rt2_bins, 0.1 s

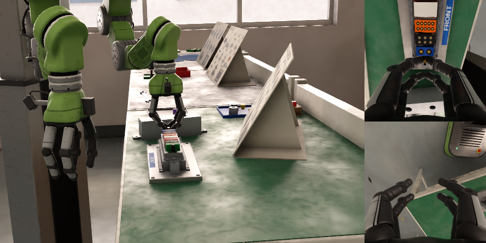R 316 -470 109, 0 1 -100, -11 99 1, 52, tips 18 -34 147, 18 34 146, -18 34 147, -18 -33 146. L 317 -21 73, 1 1 -100, -90 -44 -2, 6, tips 19 10 147, 18 -12 147, -18 -6 146, -18 7 146. Base. Camera 843 -1201 412, -37 90 -24, 93 37 -3

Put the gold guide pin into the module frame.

0 128 128 128 128 128 128 150 128 128 128 128 128 128 128 128 128 128 128 128 129 129 134 128 128 127 238 128 128 128 128 127 128 128 127 128 128 130 128 128 128 128
